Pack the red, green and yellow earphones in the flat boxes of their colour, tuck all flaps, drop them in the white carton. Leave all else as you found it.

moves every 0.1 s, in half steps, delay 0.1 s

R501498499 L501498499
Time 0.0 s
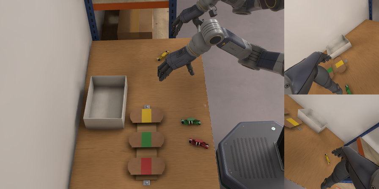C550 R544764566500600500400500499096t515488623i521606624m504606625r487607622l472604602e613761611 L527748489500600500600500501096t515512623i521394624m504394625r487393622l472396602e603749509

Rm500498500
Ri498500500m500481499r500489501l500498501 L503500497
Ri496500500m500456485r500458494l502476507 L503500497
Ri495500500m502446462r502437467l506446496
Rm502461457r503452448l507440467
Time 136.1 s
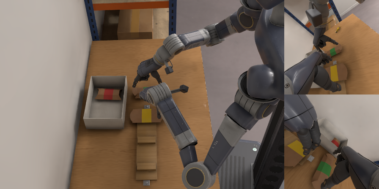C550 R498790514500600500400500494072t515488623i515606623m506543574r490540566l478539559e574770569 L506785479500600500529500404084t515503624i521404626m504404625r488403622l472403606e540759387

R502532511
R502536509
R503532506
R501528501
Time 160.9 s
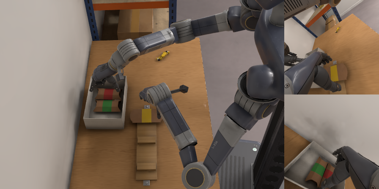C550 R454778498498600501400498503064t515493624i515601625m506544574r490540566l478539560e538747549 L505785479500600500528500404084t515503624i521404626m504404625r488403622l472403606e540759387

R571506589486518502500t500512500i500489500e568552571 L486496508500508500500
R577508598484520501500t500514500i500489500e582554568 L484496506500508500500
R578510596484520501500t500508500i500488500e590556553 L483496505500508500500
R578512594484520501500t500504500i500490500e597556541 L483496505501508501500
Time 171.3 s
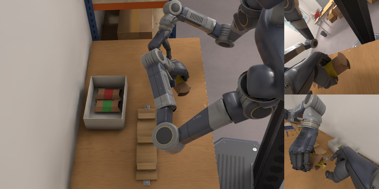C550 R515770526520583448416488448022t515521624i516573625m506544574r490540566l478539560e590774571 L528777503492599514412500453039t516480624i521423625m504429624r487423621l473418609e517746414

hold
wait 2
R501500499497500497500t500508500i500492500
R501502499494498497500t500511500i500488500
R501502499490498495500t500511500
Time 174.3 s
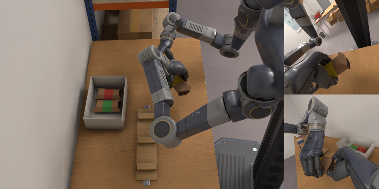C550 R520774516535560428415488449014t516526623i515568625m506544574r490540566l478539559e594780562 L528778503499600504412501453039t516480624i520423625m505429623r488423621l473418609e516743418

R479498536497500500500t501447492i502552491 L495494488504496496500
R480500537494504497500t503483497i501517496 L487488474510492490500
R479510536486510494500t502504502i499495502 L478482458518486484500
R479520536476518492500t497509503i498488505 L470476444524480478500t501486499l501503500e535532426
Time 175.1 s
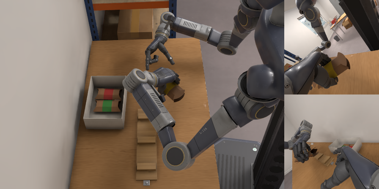C550 R511777530528542413408486464073t515487622i515606623m506544574r490540566l478539559e592779564 L520771489516595528425530441040t515481624i520423625m505429623r488423621l473418609e526753400

R481484488483514494500 L465476448528478477500e544528468
R480476478482514492500 L466474455529478479500
R476466465482514492500 L468474462529480479500
R473456456482514492500 L469476469528480480500t501484497i500511499m499501500
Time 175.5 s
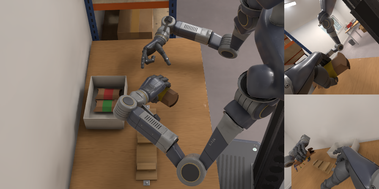C550 R506774528520527406404487476072t515487623i515606623m506544574r490540566l478539559e593781560 L512765479525582551443555439040t515481624i520423625m505429623r488423621l473418609e537760393

R474448448482514495500 L470476479529480481500
R473444441482514495500 L471476486530480483500
R474446442483512494500e496504490 L473476495530480486500
R477448448486512494500e494500497 L473474503532480487500t501487498i500512498m500502499l500503501
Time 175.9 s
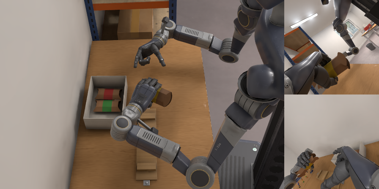C550 R500763517511513402401490488072t515487623i515606623m506544574r490540566l478539559e593783555 L505759474526564572461575447039t515480624i520422625m504429624r488423621l473418609e543766393

R478450452487512495500 L473474512533480489500
R478452450487510495500 L475476517533480489500e519524521
R479454451487510495500 L476476522534480490500t500486498r499501500l501501500e519524523
R482458454489510497500 L475474523534478490500
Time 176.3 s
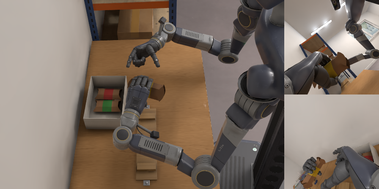C550 R494752505504503400400493496072t515487623i515606623m506544574r490540566l478539559e590783554 L498752477519542589476590463039t516480624i520423625m504429623r488423621l472419609e548772397

R488470457492506497500 L475474526534478490500
R494482462496504498500 L476476527534480490500
R498492472 L482482522526484493500
R502498482 L488486514517488495500
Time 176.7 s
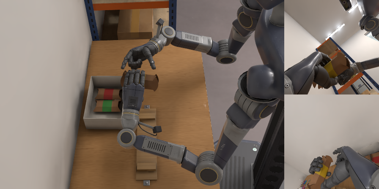C550 R490745496499497400400496501072t515487623i515606623m506544574r490540566l478539559e588782553 L492746483507516598487598485039t515480624i520423625m504429623r487423621l473418609e552777405

R503500492 L495492507509494498500
L500496503504498499500
hold
hold
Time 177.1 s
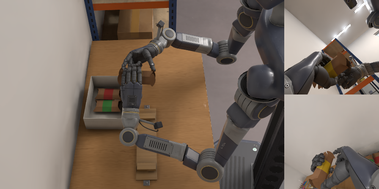C550 R490745493498497400400496502072t515487623i515606623m506544574r490540566l478539559e588783553 L490744485502508600491599492039t515480624i520423625m504429623r487423621l473418609e554779408

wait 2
L504498499
R503498500
hold
L503498500
R501498501
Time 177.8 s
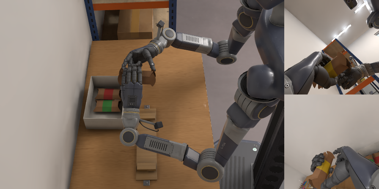C550 R490745493498497400400496502072t515487623i515606623m506544574r490540566l478539559e588783553 L490744485502508600491599493039t515480624i520423625m504429623r487423621l473418609e554779408

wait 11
Li501510499m500501500r501502500l499501500
hold
hold
hold
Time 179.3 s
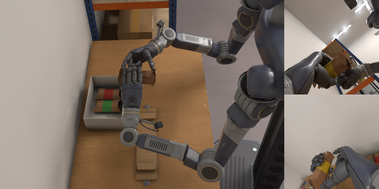C550 R490745494498497400400496502072t515487623i515606623m506544574r490540566l478539559e588783553 L490744485502508600491599493039t515480624i521423625m504429624r488423622l472418609e554779408

hold
hold
Ll501502500
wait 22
Lt502486498i499511499r499502499
hold
hold
hold
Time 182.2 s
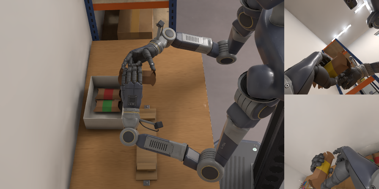C550 R490745494498497400400496502072t515487623i515606623m506544574r490540566l478539559e588783553 L490744485502508600491599493040t516480624i521423625m504429624r487424621l473418609e554779408

hold
hold
Lt499486498m501501500l500502500
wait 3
Ll501503501
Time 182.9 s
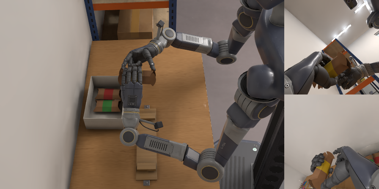C550 R490745494498497400400496502072t515487623i515606623m506544574r490540566l478539559e588783553 L490744485502508600491599493040t516480624i521423625m505429624r487424621l473418608e554779408

hold
hold
Ll500501500
hold
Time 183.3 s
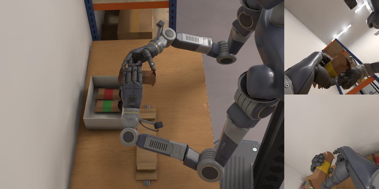C550 R490745494498497400400496502072t515487623i515606623m506544574r490540566l478539559e588783553 L490744485502508600491599493040t516480624i521423625m505429624r487424621l473418609e554779408

hold
hold
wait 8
R503500486499504501500
R503502470497506503500
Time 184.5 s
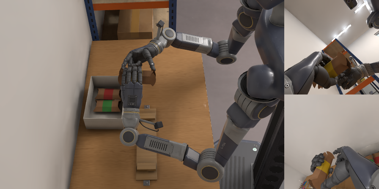C550 R490745494498497400400496502072t515487623i515606623m506544574r490540566l478539559e588783553 L490744485502508600491599493039t516480624i521423625m505429624r487424621l473418609e554779408

R503500465
R501494469
R501494472
R501494475500498500500
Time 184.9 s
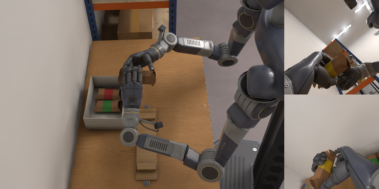C550 R490744487496496400400495505072t515487623i515606623m506544574r490540566l478539559e588783550 L490744485502508600491599493039t516480624i521423625m505429624r487424621l473418609e554779408

R502496485
hold
Lm499501500r501501500l501502500
hold
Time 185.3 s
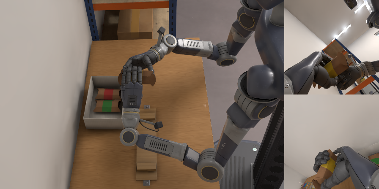C550 R490744484497496400400495504072t515487623i515606623m506544574r490540566l478539559e586783551 L490744485502508600491599493039t516480624i521423625m505429624r487424621l473418609e554779408

hold
hold
hold
Rt500509502i500492502
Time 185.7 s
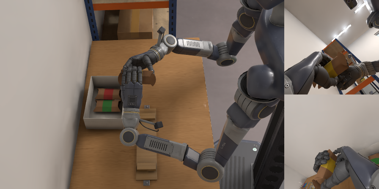C550 R490744484497496400400495504072t515487623i515606623m506544574r490540566l478539559e586783551 L490744485502508600491599493040t516480624i521423625m504429624r488423621l473418609e554779408

Rt500511502i500488502
hold
Rt500506501i500493501
R503498500t500521503i500479503m500500498r500501498l501500498
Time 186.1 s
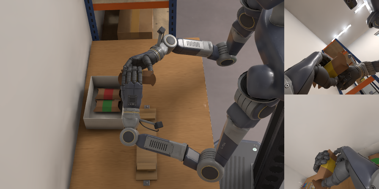C550 R490744484497496400400495504062t515494624i515599624m506544574r490540566l478539559e586783551 L490744485502508600491599493040t516480624i521423625m504429624r488423621l473418609e554779408

Rt501536501i501464501m500500497r500500497
Rt501542499i502458499m500500497r500500497l501500497
Ri503458498m500500497r500500497
Rm500500497r500500497l501500498
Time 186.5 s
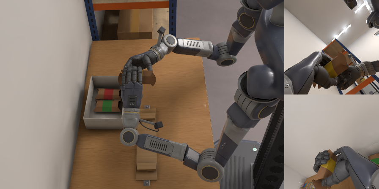C550 R490744484497496400400495504059t515496625i515598625m506544571r490540563l479539557e586783551 L490744485502508600491599493040t516480624i521423625m504429624r488423621l473418609e554779408

Rm500500497r500500497l500500498
hold
Rm500500497r500501497l500500498
hold
Rt502540498m500500497r500501498l500501498
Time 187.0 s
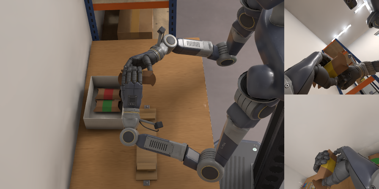C550 R490744484497496400400495504059t515496625i516598625m506544567r490540559l479539554e586783551 L490744485502508600491599493039t515480624i521423625m504429624r488423621l473418609e554779408

hold
Rm500501498r500501498
Rl500501499 Lm500502499l499502500
hold
Rr499502499l500501499
Ll500503501
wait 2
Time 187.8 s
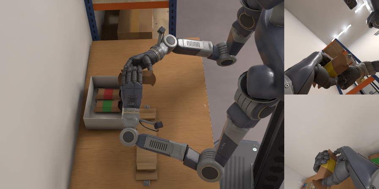C550 R490744484497496400400495504059t515497625i516598625m506545563r490543556l478542551e586783551 L490744485502508600491599493039t515480624i521423625m504429624r488423621l472418609e554779408

Rt501522502i500477502 Ll500501500
Rt500502500i500498500
Rt500499500i500501500
Rt500498500i500502500
Rt500497500i500502500
Rt500495499i500505499m500499502r500499502l500500501
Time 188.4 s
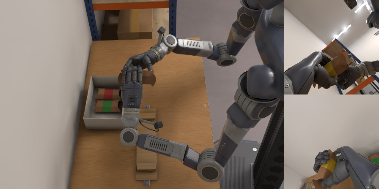C550 R490744484497496400400495504065t515493624i515602625m506545563r490543556l478542551e586783551 L490744485502508600491599493039t515480624i521423625m504429624r488423621l472418609e554779408

Rt500495499i500505499m500499506r500498504l501499504
Ri500503499r501496505l501497504
Ri500499500m500500506r500499506l500499504
Rm500500505r500500504l500500503
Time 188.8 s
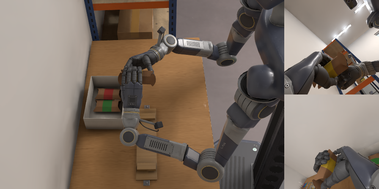C550 R490744484497496400400495504072t515488623i515605624m506544569r490540560l478539555e586783551 L490744485502508600491599493039t515480624i521423625m504429624r488423621l472418609e554779408

Ri500501500m500500504r500501503l500500503
Ri500503499r500500502
R502498509m500500501r500500502
R504496531501500501500l501500501
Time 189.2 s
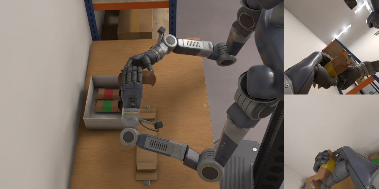C550 R490744484497496400400495504072t515487623i515605624m506544574r490541565l478539558e586783551 L490744485501508600491599493039t515480624i521423625m504429624r488423621l472418609e554779408

R504492551i500501500l501500501
R505492555e506496516
R504492545
R503496521
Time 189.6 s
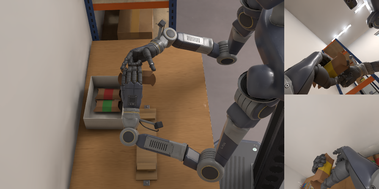C550 R490743494496497400400494504072t515487623i515606624m506543574r490541566l479539559e588783552 L490744485502508600491599493039t515480624i521423625m504429624r488423621l472418609e554779408

hold
hold
hold
hold
R508502512511502500500 L512514510487498501500
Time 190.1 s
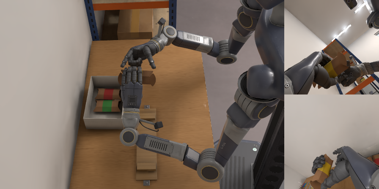C550 R490742496497497400400494504072t515487623i515606624m506543574r490541566l479539559e588782553 L490744485502508600491599493039t515480624i521423625m504429624r488423621l472418609e554779408

R516504526526502498500 L525530521472498502500t501486498r499501500l501502500
R527508541541502497500 L537548534455500501500e514498476
R533514551555502495500 L548564546439500502500e513494469
R535516558561502495500 L552574550433500502500e505492470
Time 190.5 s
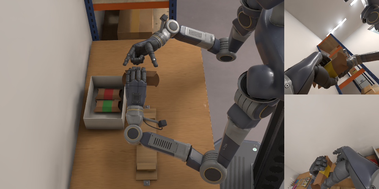C550 R493744501495514401400494504072t515487623i515606624m506543574r490541566l479539559e588781557 L494751489501527596490596473039t516480624i521423625m504429624r487423621l473418609e556779405

R535516558561502495500 L552576550433498502500e493488471
R535516555561502495500 L552576550432498503500
R536516554563502494500e490452566 L552576553432498503500
R535518552563502494500e490448563 L553578554433498502500
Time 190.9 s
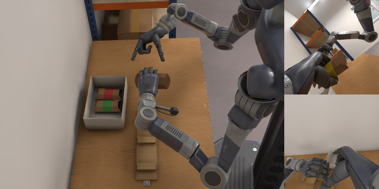C550 R501750514494557418400496504072t515487623i515606624m506543574r490541566l479539559e587774570 L505770499500571571490570430039t516480624i521423625m504429624r487423621l473418609e555777399

R536520551561500495500e492450556 L552580553433498502500
R536520551561500495500 L549584550436498502500
R533520551561502495500 L542586546445498502500
R535520549561502495500 L526580528466498501500
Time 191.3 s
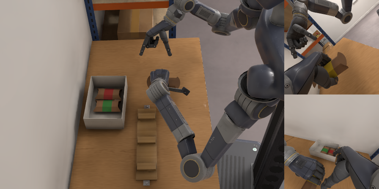C550 R508755527496588452400498504072t515487623i515606624m506543574r490541566l479539559e586764582 L516789510499596528490528405039t516480624i521423625m504429624r487423621l473418609e538767401

R535520547560502494500 L511568509487498501500
R527516535548502496500e490458528 L504544499
R518512522533500497500 L503522497
R510506510517500498500
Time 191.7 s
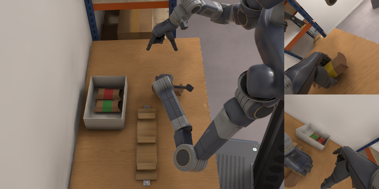C550 R515760539498600492400499506072t515487623i515606624m506543574r490541566l479539559e584755589 L520803513498599513491512401039t516480624i521423625m504429624r487423621l473418609e536767407

hold
hold
R501498499
hold
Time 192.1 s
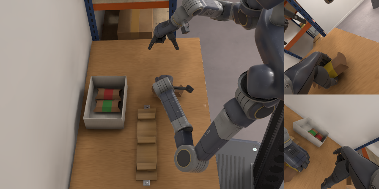C550 R516761541499600500400499506072t515487623i515606624m506543574r490541566l479539559e584753590 L520804513498599513491513401039t516480624i521423625m504429624r487423621l473418609e536767407

Lt500493500i500506500m500501500l500501500
R501500499 Lt500501500i500501500m500501500r500501500l500500501
Lt500502500i500499500m500498500r500498500l500498500
L500502497t500502500i500498500m500497500r500497500l500497500
Lt500503500i500497500m500496500r500495500l500497499
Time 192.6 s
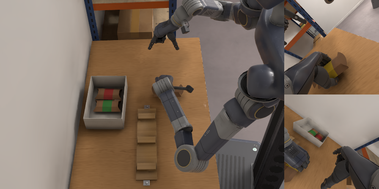C550 R516761541499600500400499506072t515487623i515606624m506543574r490541566l479539559e584753590 L520804513498599513491513401042t516482624i521421625m504429624r487423621l473417609e536767407

Lt500509501i500493500m500490501r500492500l500493500
Lt499521500i500484499m500481501r500485500l500491499
Lt499528499i500484500m500481501r500486500l500493498
Lt499527498i500492500l500494498
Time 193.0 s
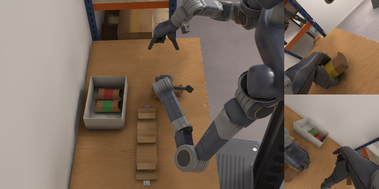C550 R516761541499600500400499506072t515487623i515606624m506543574r490541566l479539559e584753590 L519804513498599513491513401058t516487624i521411625m504416625r487412622l473408608e536767407

Lt499521497
Lt500512497i500502500m500498500
Lt500504498
Lt501500500
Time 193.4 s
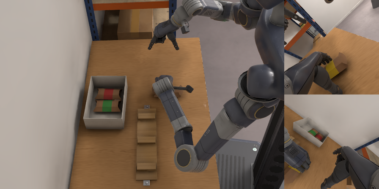C550 R516761541500600500400500506072t515487623i515606624m506543574r490541566l479539559e584753590 L519804513498599513491512401096t514514622i521403625m504404625r487404621l473404607e536767407

Lt501497501
Lt501495501
Lt501493502
L503498500t501491502
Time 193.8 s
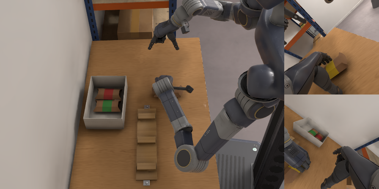C550 R516761541499600500400499506072t515487623i515606624m506543574r490541566l479539559e584753590 L519804513498599513491512401095t515513622i521404625m504404625r487404621l473404607e536767407

Lt501490502
Lt501490502
Lt501491502
L501480499t501491502
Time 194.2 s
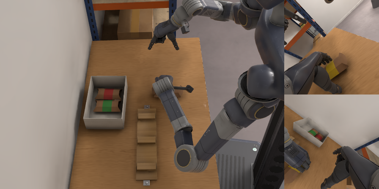C550 R516761541499600500400499506072t515487623i515606624m506543574r490541566l479539559e584753590 L519804513498599512491512401088t515507623i521404625m504404625r487404621l473404606e536767407

L501448499
R503514483 L503430483500498500500t500499500e481474488
R507540458 L509436456496492498500t499503499e493480469
R509560440 L511454424493484498500e516492447
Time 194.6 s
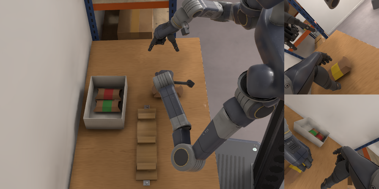C550 R516764539499600500400499506072t515487623i515606624m506543574r490541566l479539559e584754590 L520793510498599512492512401081t516500625i521404625m504404625r487403621l473404606e533764406

R510564434 L514470397492478497500e542504428
R510564434 L516478385490476495500e561506422
R511564435 L517482380489476497500e568502423
R511564435 L515486396489478497500e562498435
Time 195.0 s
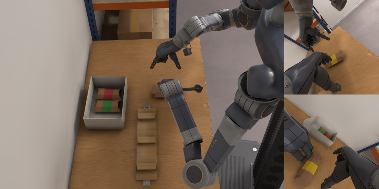C550 R518778525500600500400500506072t515487623i515606624m506543574r490541566l479539559e583761584 L523787488498600506509506401084t515503624i521404625m504404625r487403621l473404606e542764392

R510566437 L513490423492484497500
R508550452 L509494454494490497500
R505524479 L504498480496496498500
hold
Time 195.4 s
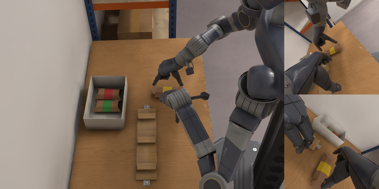C550 R520790513500600500400500506072t515487623i515606624m506543574r490541566l479539559e581767577 L525785473500600501520501402084t515503624i521404625m504404625r487403621l473404606e553764381

R501500501
hold
L503498500
R501500501501500499500
R501516507e508496509
